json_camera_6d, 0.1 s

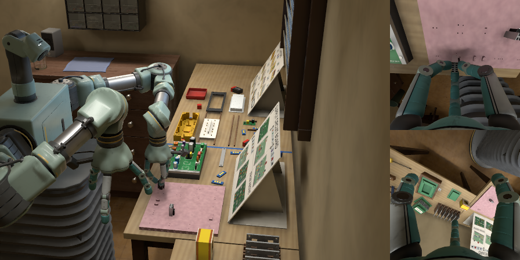R -190 160 1152, 0 89 46, 14 -45 88, 142, tips 0 -82 147, 71 41 147, -71 41 147. L -125 176 1698, 1 89 46, 42 41 -81, 11, tips 0 14 147, 12 -7 146, -11 -7 146. Base. Camera 984, 0 -89 -46
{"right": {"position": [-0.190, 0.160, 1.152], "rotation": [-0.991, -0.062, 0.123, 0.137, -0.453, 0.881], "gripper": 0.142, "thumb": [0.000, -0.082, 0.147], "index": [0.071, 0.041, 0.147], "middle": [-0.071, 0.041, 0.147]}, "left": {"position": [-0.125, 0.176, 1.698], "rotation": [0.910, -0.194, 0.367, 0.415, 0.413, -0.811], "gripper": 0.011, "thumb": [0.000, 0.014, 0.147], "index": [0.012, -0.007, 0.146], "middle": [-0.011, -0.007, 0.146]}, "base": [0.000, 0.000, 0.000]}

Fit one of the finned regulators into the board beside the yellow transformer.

{"right": {"position": [-0.191, 0.160, 1.152], "rotation": [-0.991, -0.062, 0.123, 0.137, -0.452, 0.881], "gripper": 0.142, "thumb": [0.000, -0.082, 0.147], "index": [0.071, 0.041, 0.147], "middle": [-0.071, 0.041, 0.147]}, "left": {"position": [-0.114, 0.134, 1.699], "rotation": [0.707, -0.332, 0.625, 0.707, 0.316, -0.632], "gripper": 0.000, "thumb": [0.000, 0.009, 0.145], "index": [0.007, -0.002, 0.144], "middle": [-0.007, -0.004, 0.144]}, "base": [0.000, 0.000, 0.000]}
